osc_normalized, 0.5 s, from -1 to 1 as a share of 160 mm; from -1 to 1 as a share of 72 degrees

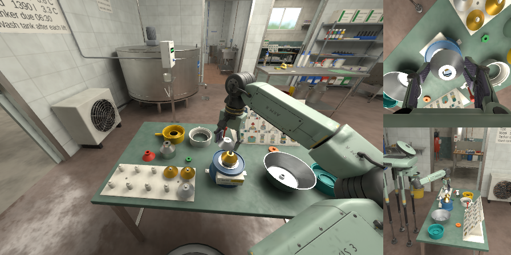R 655 -119 220, 0 1 -100, 65 76 0, 74. Base. Camera 244 5 588, 81 5 -58, 6 -100 0

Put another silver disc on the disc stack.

[0.061, -0.148, -0.185, 0.000, 0.000, 0.000, -0.14, 0.000, 0.000, 0.000]
